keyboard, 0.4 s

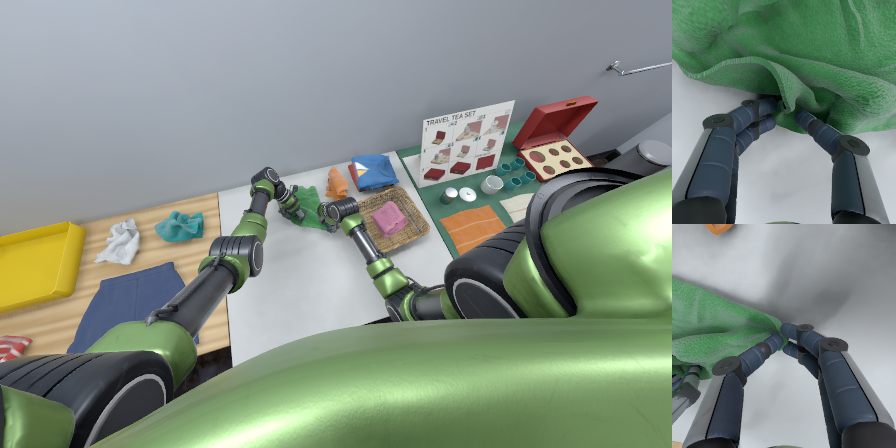R -27 866 406, 0 100 0, 77 0 -64, 0, tips 0 -9 145, 12 5 148, -12 4 147. L -188 883 465, -3 100 1, 93 3 -37, 19, tips 0 20 145, 12 -16 147, -12 -16 147. Base. Camera 1682, 0 90 44, 100 0 0

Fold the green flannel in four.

L> d4 s1 j1 x14 thumb 0 -6 0 index 0 6 0 middle 0 6 0
